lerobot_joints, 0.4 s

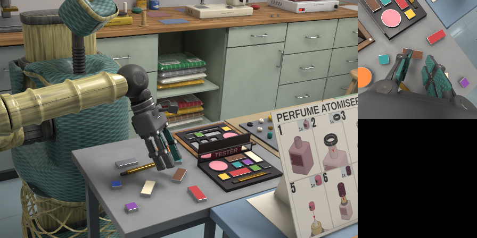R joints 117 35 97 128 96 79 63, 544 55 59, 39 27 -88, 56 -83 -1, 35. Torso joints 267. Camera 1392 -482 641, -76 50 -42, 54 84 5
{"j1.pos": 116.6, "j2.pos": 34.5, "j3.pos": 96.7, "j4.pos": 127.9, "j5.pos": 96.0, "j6.pos": 79.4, "j7.pos": 63.4, "grip.pos": 31, "t1.pos": 266.6}

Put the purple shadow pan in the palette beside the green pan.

{"j1.pos": 117.9, "j2.pos": 40.5, "j3.pos": 92.9, "j4.pos": 126.5, "j5.pos": 93.5, "j6.pos": 84.4, "j7.pos": 71.3, "grip.pos": 31, "t1.pos": 267.4}
